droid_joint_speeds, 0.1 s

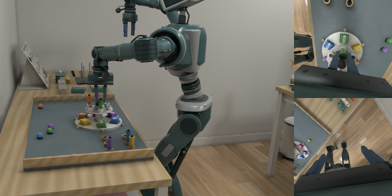R joints 139 42 -109 106 -52 96 -120, 378 -174 389, 0 0 -100, 0 -100 0, 110. L joints 44 97 -53 130 -91 80 -28, 295 387 141, 0 0 -100, 89 46 0, 23. Torso joints 400. Base. Camera -329 1688 557, 29 -92 -27, -95 -31 4

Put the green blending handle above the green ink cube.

[0.00, 0.00, 0.00, 0.00, 0.00, 0.00, 0.00, 0.00, -0.01, 0.00, -0.01, 0.00, -0.01, -0.02, 0.00, 0.70, 0.000, 0.000, 0.000, 0.00]
